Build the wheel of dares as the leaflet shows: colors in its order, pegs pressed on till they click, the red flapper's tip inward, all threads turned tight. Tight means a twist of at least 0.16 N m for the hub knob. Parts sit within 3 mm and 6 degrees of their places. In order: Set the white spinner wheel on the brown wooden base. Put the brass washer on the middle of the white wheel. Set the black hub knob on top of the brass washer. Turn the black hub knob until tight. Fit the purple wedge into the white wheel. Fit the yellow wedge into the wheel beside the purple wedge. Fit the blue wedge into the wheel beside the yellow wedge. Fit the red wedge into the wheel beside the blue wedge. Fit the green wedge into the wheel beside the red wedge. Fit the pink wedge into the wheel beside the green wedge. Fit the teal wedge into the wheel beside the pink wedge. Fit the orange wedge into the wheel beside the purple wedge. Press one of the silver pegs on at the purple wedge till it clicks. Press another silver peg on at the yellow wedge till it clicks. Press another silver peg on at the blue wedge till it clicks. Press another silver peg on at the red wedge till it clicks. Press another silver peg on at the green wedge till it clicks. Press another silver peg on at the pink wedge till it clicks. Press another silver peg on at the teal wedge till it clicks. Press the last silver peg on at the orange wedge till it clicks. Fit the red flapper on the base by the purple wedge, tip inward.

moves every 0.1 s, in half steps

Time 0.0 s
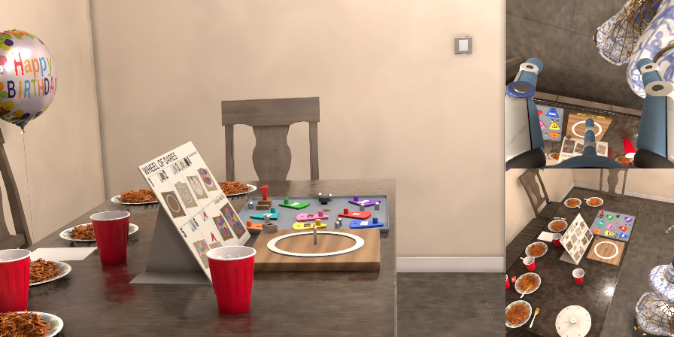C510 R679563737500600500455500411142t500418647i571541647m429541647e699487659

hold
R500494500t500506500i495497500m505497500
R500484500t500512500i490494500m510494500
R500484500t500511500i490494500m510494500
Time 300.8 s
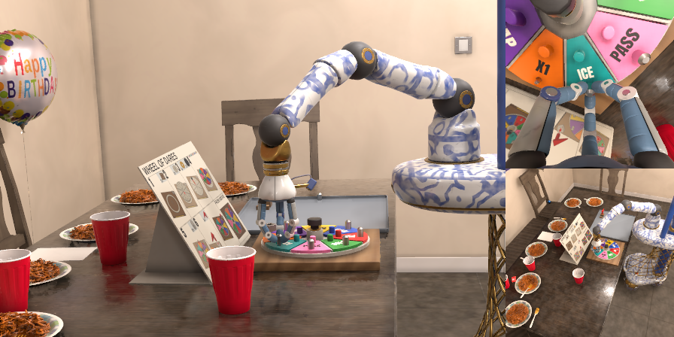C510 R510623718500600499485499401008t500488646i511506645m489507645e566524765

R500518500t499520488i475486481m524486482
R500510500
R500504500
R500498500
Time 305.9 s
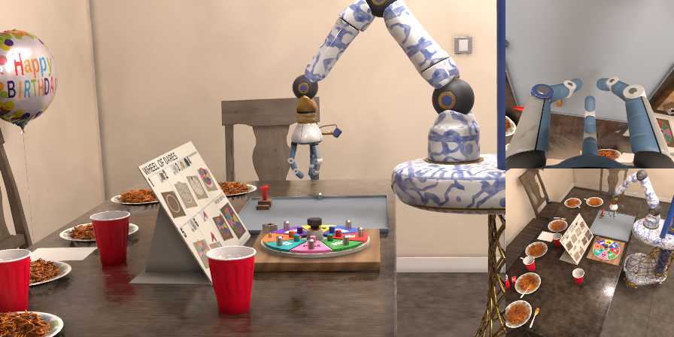C510 R539607844499600499453499412026t500478646i518510647m482511647e593485827

R527500623501510498500
R527500623500510500500
R525500624502508501500
R525506622502508501500
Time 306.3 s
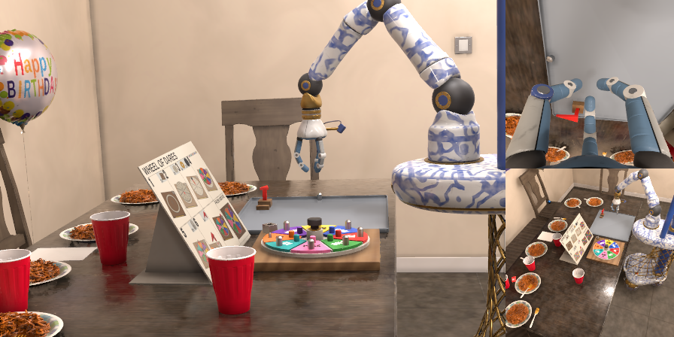C510 R545607871500600499448499415026t500478646i518510647m482511647e596488838

R523528608502506501500
R520550591502506501500
R512560569
R510560551
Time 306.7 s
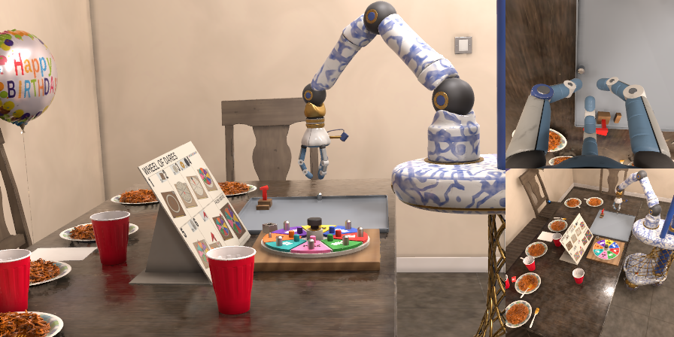C510 R549617888500600499445499417026t500478646i518510647m482511647e596497850

R506550529502502501500
R503540517
R502522505
hold
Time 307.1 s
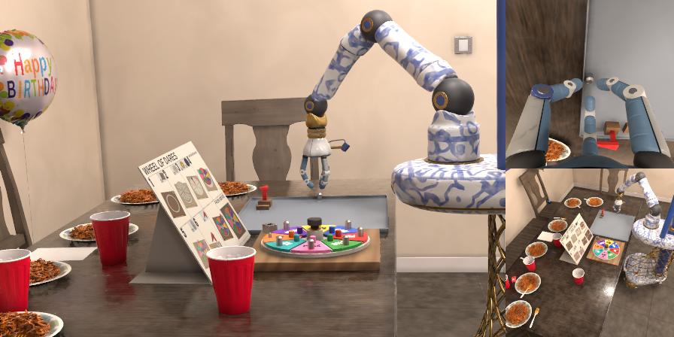C510 R550624892500600500444499417026t500478646i518510647m482511647e594503855

hold
R498498499
R498502499t500502500i498499500m502499500
R500510500t500502499i496498498m503497498
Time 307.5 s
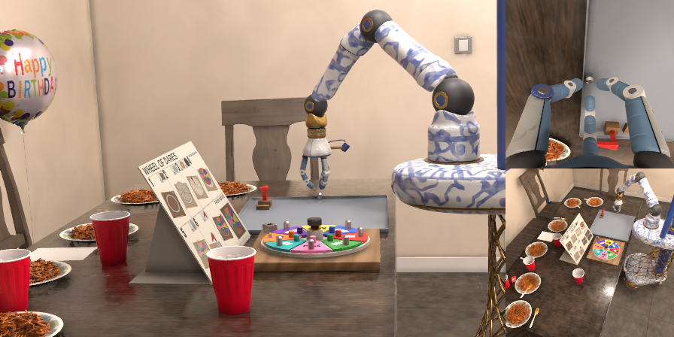C510 R550625892499600500444500417024t500479646i517510647m483511647e593503855

R503520499t500505498i492495496m508495496
R500522500t500500501i499500500m501499500
R500520500t500502499i497498499m503498499
R500516500t500504498i495497498m504497498
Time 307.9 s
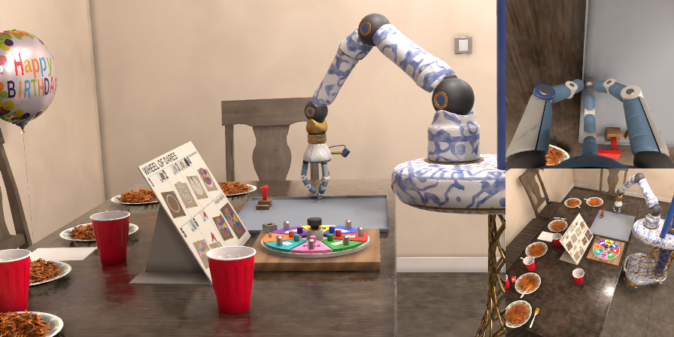C510 R550629892500600500444500417017t500481646i514508645m486508645e592505856

R500514500t500500501i503502502m497502502e487508499
R500512500t500498502e488508497
R500510500e496506500
hold
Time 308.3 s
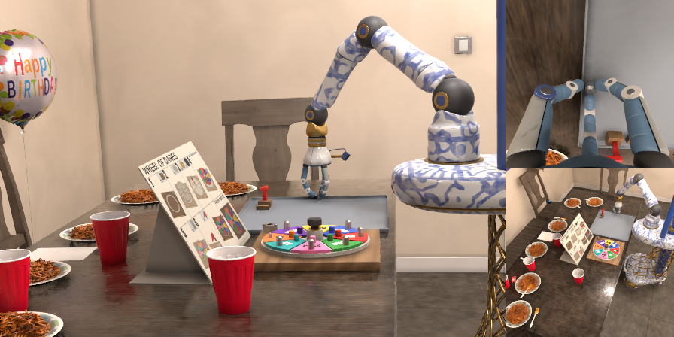C510 R550631892500600500444500417021t500481647i516509647m484509647e590507856

Ri501500500
Rt500503500i497498500m503498500
Rt500505500i495497500m505497500
Rt500505500
hold
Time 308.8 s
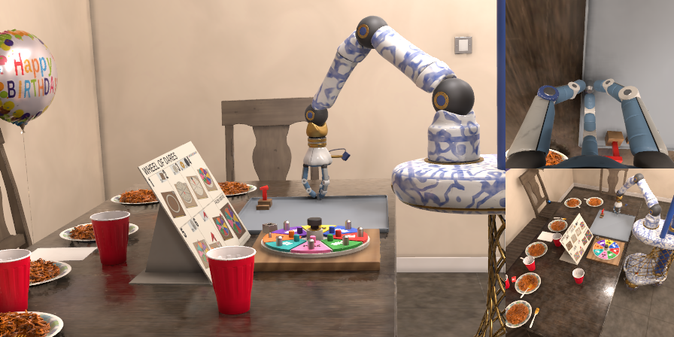C510 R550632892499600500444500417014t500484647i513507647m487507647e591507856

Rt500503498i496497497m504498497
Rt500505497i493496496m507496496
Rt500506497
Rt500508497i493497497
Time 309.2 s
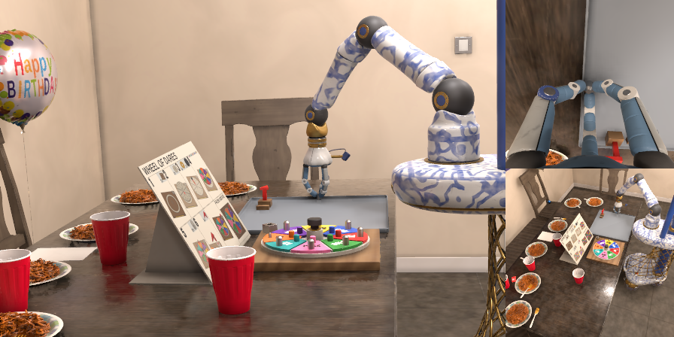C510 R550632892499600500444500417011t500484647i511506646m489506646e590507856

hold
Ri493496497
Rm507497497
Ri493495496
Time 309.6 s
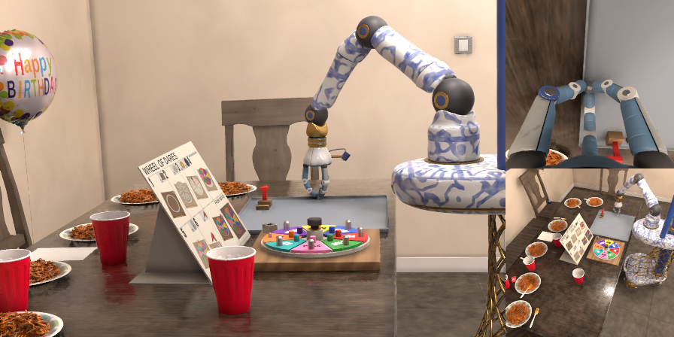C510 R550632892500600500444500417011t500485647i511507646m489506646e590507856

R501494498
R501490498m507496496
R500492500i494496497m505497497
Rt500505498i495497498m504497498
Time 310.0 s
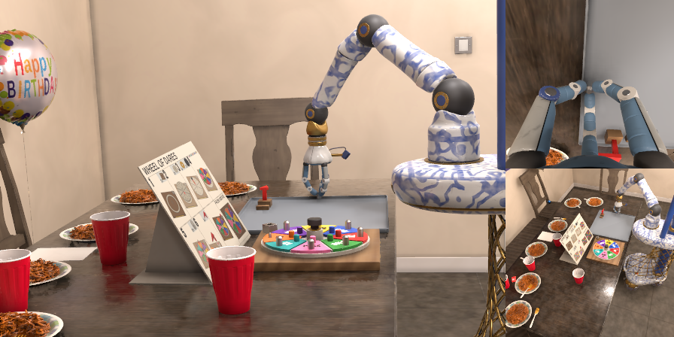C510 R551630891499600500444500417010t500486647i511506646m489506646e591506856

hold
Ri495496497
hold
R500496500
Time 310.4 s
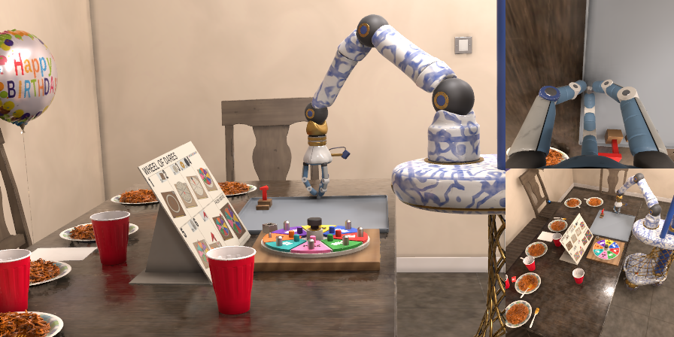C510 R550630892499600500444500417011t500485647i511507646m489506646e591506856

R500490500
R500484500
R499476497
R496462485
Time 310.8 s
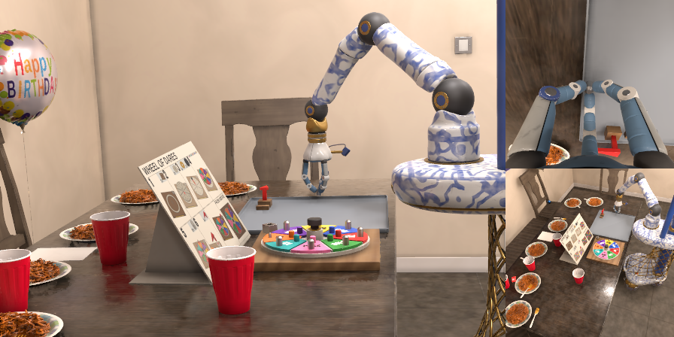C510 R550627891499600500444500417011t500485647i511507646m489506646e592504855

R492446470
R487430448
R481424427
R475432407499502497500t500507497m506497497
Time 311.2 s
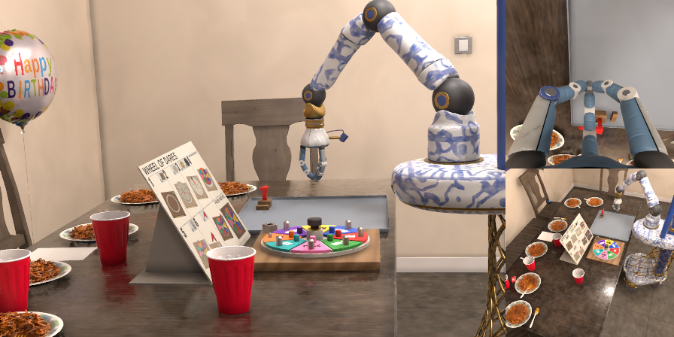C510 R547613881499600500444500417011t500485647i511507646m489506646e595494846

R471450392t500507496i494495496m507496496
R467474381i493494496
R465490376498502499500
R464498373t500506498i494495497m505497498
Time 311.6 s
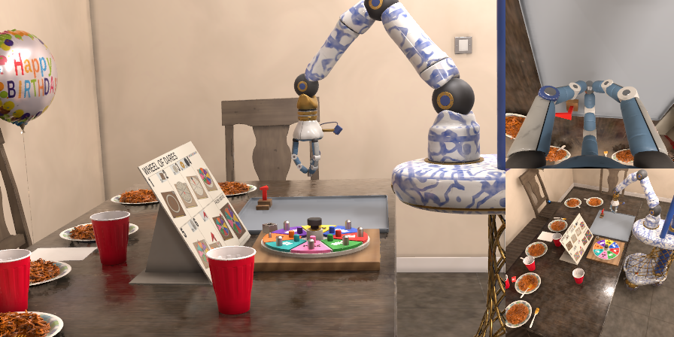C510 R540606857500600500443500418010t500486646i511506646m489506646e593487832

R466500374500502500500t500507497i493495496m506496497
R466500374500502500500m507496497
R466500374498502499500
R466500374498504499500
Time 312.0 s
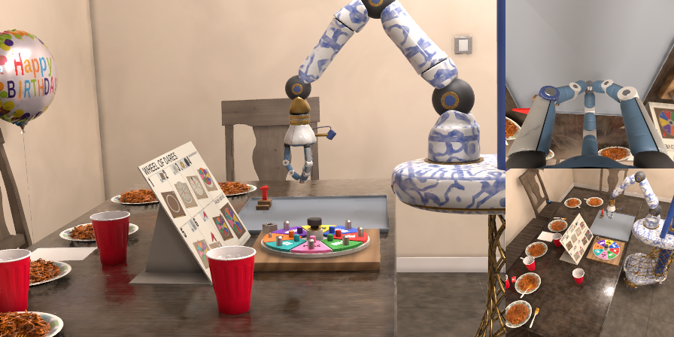C510 R533606833500600501442501419010t500486646i511507646m489506646e589486820

R466500374
R466498374
R466498374497502501500t500506497i494495497m505497497
R465500376t500505498i495496498m504497498
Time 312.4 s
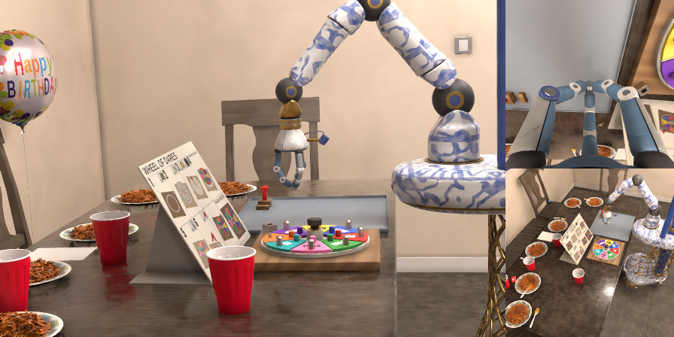C510 R524606803500600500440500420010t500486646i511507646m489506646e583488808

R465500376499502502500i495496497
R465500376500504500500m505497498
R466500374
R466500374
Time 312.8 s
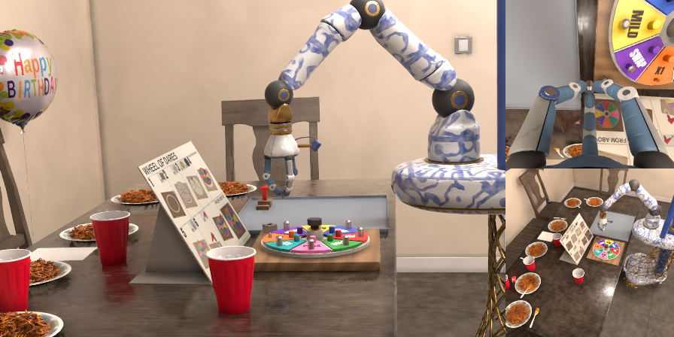C510 R516606776501600501438501422011t500486647i511507646m489506647e577494795

R465500376499502502500m505497497
R466504378
R469512386t500506497
R475524407t500507497i494495497m506497497
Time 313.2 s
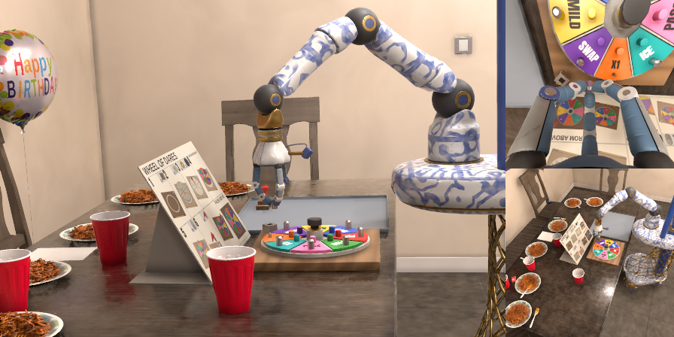C510 R508608750501600501437501422011t500486647i511507646m489506646e571504781

R480534429i493494496m507496496
R488538455
R491536476
R494522493t500506497i494495496m505497497
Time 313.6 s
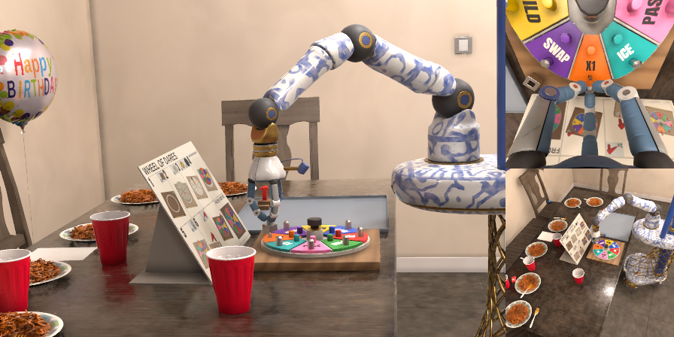C510 R505615739500600501437501422010t500486647i512506646m489506646e567514774

Rt500505497i495496497m504497498
hold
R502498501t500505498
hold
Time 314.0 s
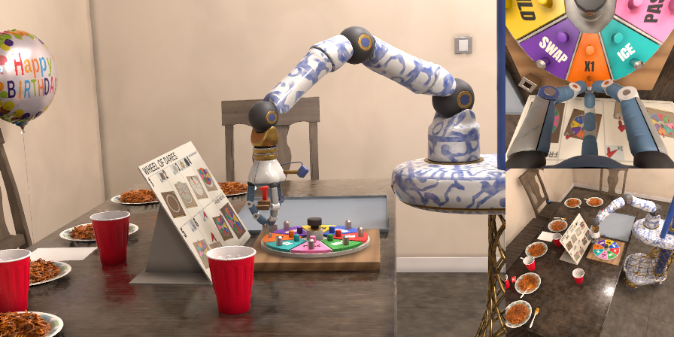C510 R505616739500600500437500422011t500486646i512506646m489506646e567514774

R502502501498500499500
R503508499
R501510498
R500510500
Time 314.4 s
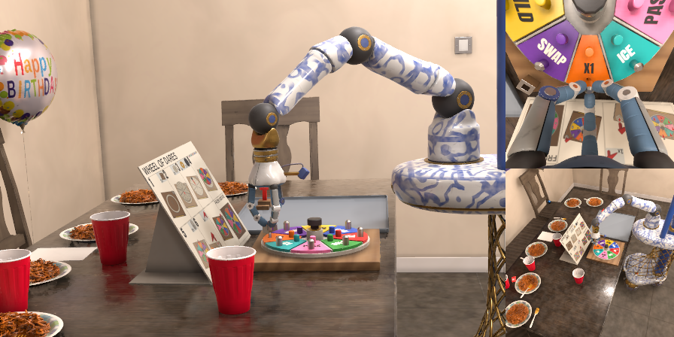C510 R505618739500600500437500422011t500486647i512506646m489506646e566515774

R499512502
R499512502
R500512500
R502510501
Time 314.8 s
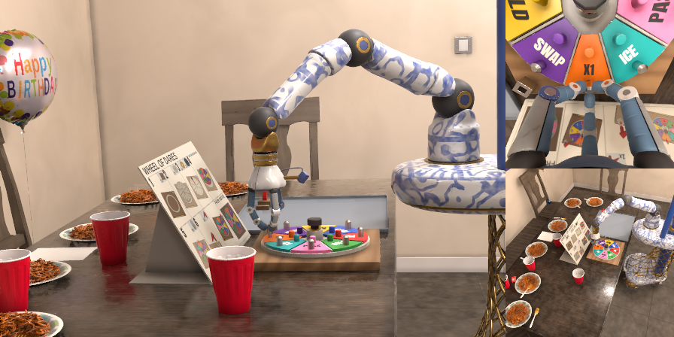C510 R505620739500600500437500422011t500486647i512506646m489506646e566516774

hold
R500504500t500506497i494496497m505497498
Rt500507497m506497497
Ri493495497m507496497
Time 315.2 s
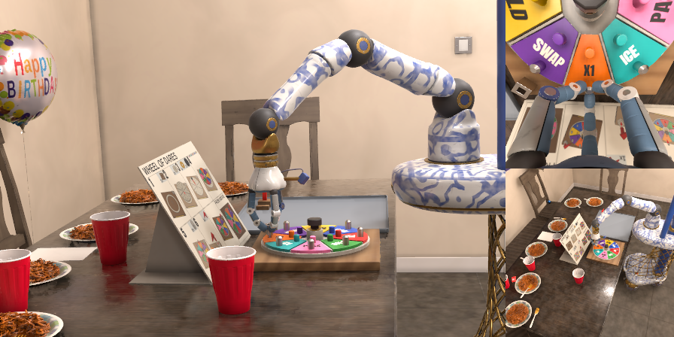C510 R505620739500600500437500422010t500486646i511506646m489506646e566516774

Rt500509496i490494495m509494495
R500508500t500515492i482489488m517490489
R500514500t500520488i476486482m523486483
R500516500m523487484
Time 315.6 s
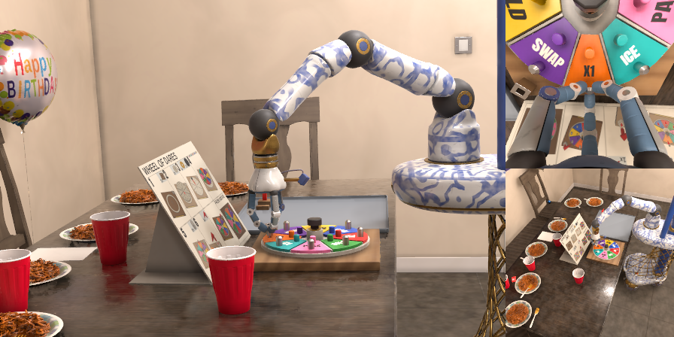C510 R505621739500600500437500422008t500487646i510506646m490506645e565517774

R500518500t500520489i477485483m523486484
Rt500520489
Rm524486483
R500502500
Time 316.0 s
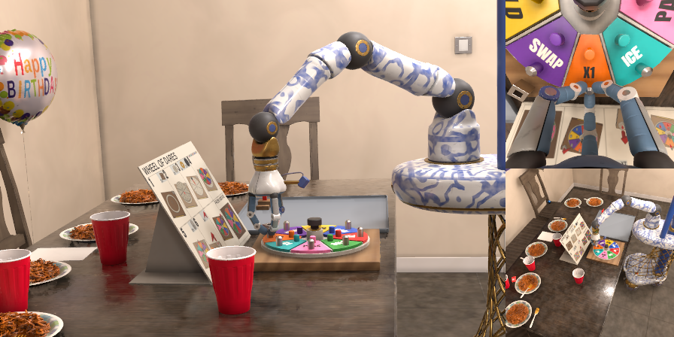C510 R505623739500600500437500422008t500487646i510506645m490506645e565517774

R500494500
hold
Rt500518490i480486485m521488486
Rt500519489i478485484m522487484
Rt500520488i477485483m524486483
Rt500516492i482488488m518489488
Rt500505498i494496497m507496497
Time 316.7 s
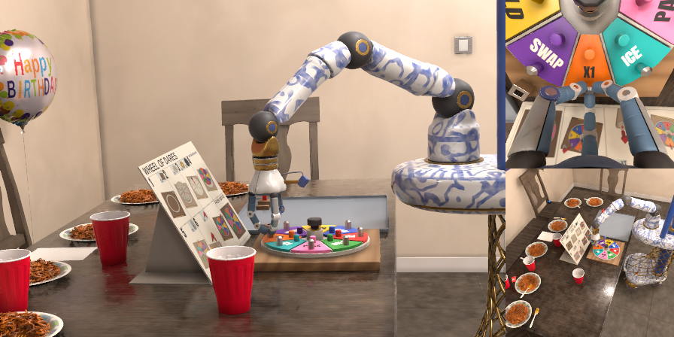C510 R505622739500600500437500422009t500487646i510507646m490506646e565517774

Rt500499500i501500500m499500500
Rt500499500i501501500m499501500
Rt500499499i501501499m499501499
Rt500498499i501501499m499501499
Rt500495500i505502500m495503500
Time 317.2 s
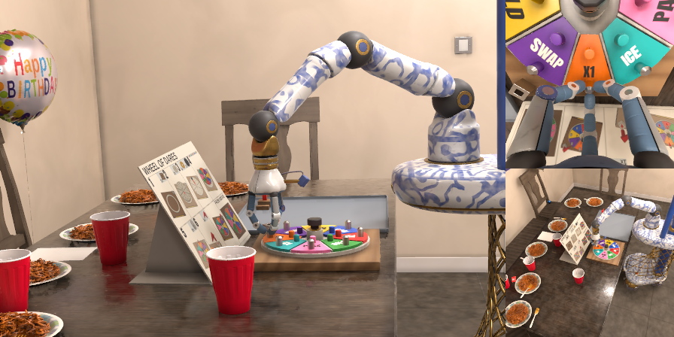C510 R505622739500600500437500422015t500483646i513508646m487507646e565517774

Rt500495500
Ri504502501
Rt500499500m498501500
hold
Rm499501500
Ri501500500
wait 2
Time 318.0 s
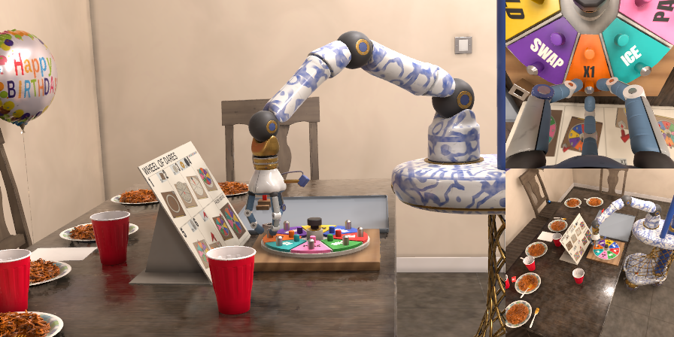C510 R505622739500600500437500422025t500479646i518510647m482511646e565517774

R502494501
R502488501
R500484500
R499478502t500496500i503502500m497502500
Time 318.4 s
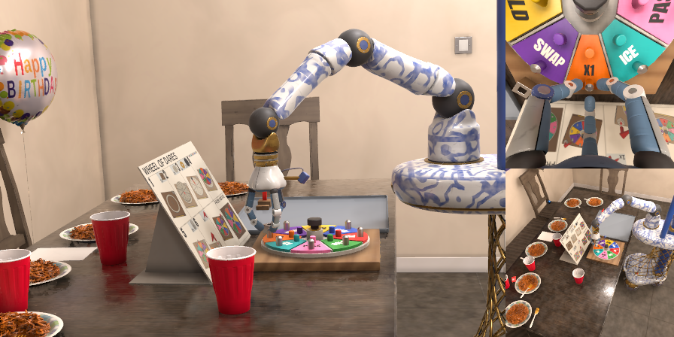C510 R505619739500600499437500422026t500479646i518510647m482511646e566516774

R500464513t500494500i505503500m495503500
R502452529i505503500
R499448559500504500500
R499454588501506498500
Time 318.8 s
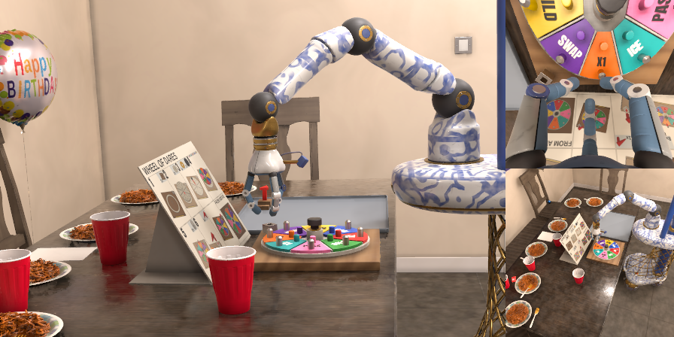C510 R505610748500600499436499423037t500473646i523513647m477513646e568509779

R499468612501510498500
R499482621500512500500
R500492623500512500500
R500496625501514498500
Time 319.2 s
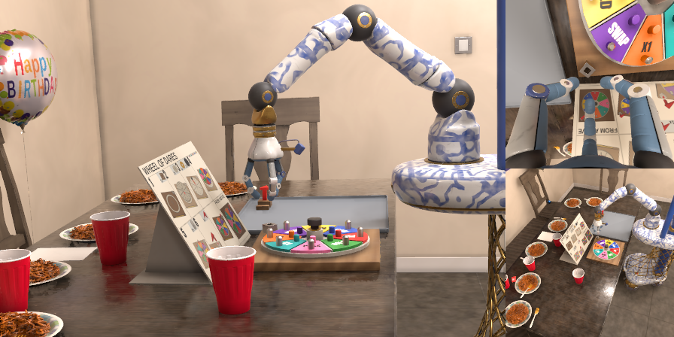C510 R506606774500600499430499429037t500473646i523513647m477514646e571500792

R500498625501516498500
R500500625501516498500
R500500625502516501500
R500500625502516501500
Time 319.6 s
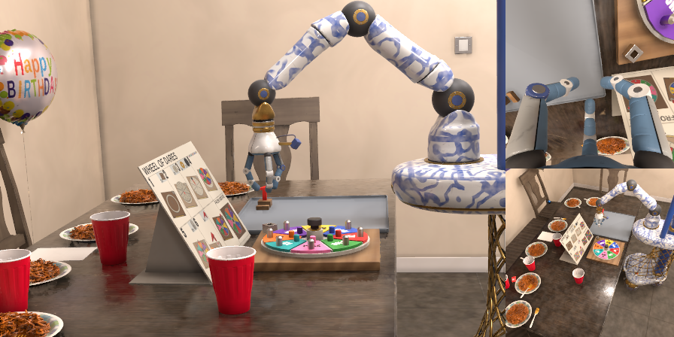C510 R506606801500600499422499438037t500473646i523513647m477514646e573497804

R500500625500518500500
R500500625501518498500
R500500625503518499500
R500500625502516501500
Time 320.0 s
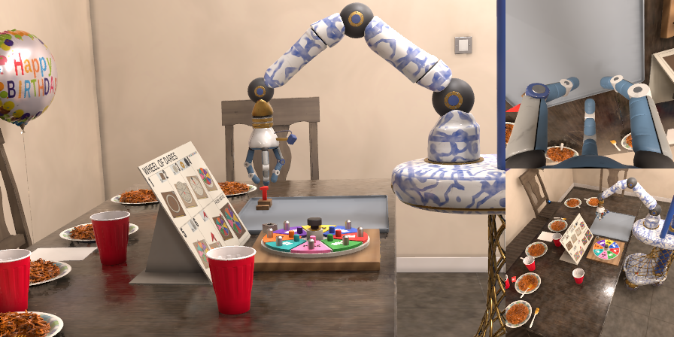C510 R506606827500600500414500449037t500473646i523513647m477514646e574498816

R500500625500516500500
R499500627500516500500
R500500625502514501500
R499500623502512501500
